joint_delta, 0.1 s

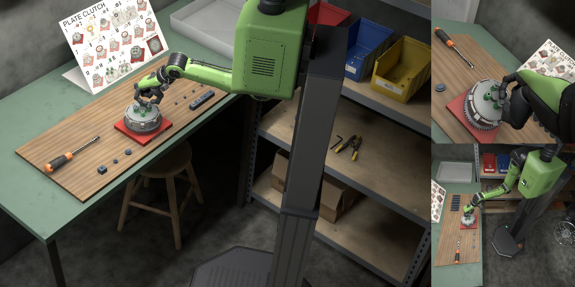R joints -5 11 106 -65 18, 458 -234 968, 0 0 -100, 97 -23 0, 0, tips 10 37 106, 26 54 108, 6 43 71, -10 41 63. Torso joints 931. Base. Camera -66 1304 2317, 13 -71 -69, -98 -21 4

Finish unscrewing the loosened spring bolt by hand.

R500500500500500502t501497500i499505500m500500500r500500500 B500500500
